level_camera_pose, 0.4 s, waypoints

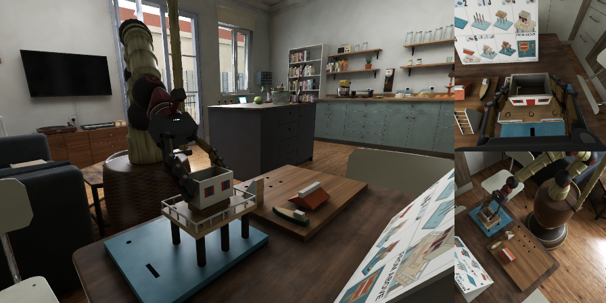R -41 165 417, 53 61 -58, -74 0 -68, 81. Camera 1062, -1 25 97, 100 3 0
R490541354553561442426500432081

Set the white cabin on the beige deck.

R490544354554561442427500432075
